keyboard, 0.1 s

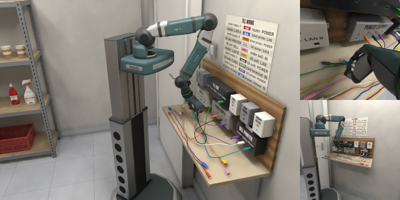R 259 723 1386, -2 92 39, 78 26 -57, 0, tips 18 36 106, 19 54 108, 7 45 63. Base. Camera 1664, -1 41 91, 100 3 0

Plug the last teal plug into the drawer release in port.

> a8 r9 s14 e3 j3
